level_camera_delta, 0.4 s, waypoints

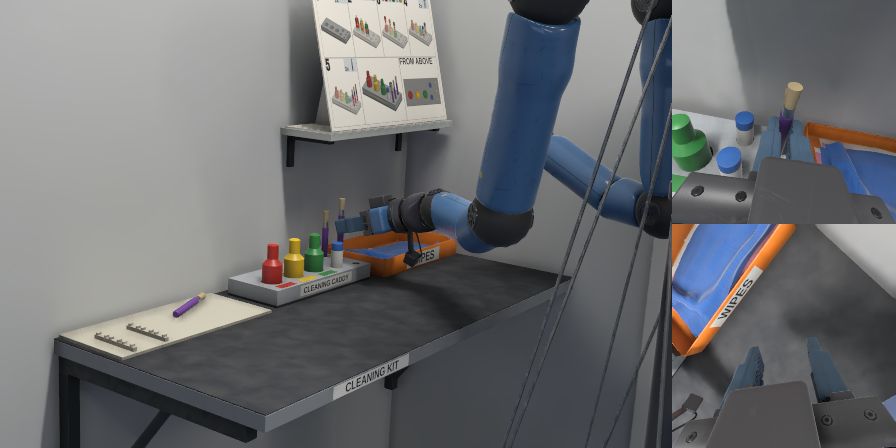R 329 420 1986, -33 91 26, 92 24 31, 50. L 37 412 1928, -78 29 55, 57 0 82, 12. Base. Camera 517, 1 21 98, 100 -5 0

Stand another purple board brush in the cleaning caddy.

L500509499500500500488 B500500500
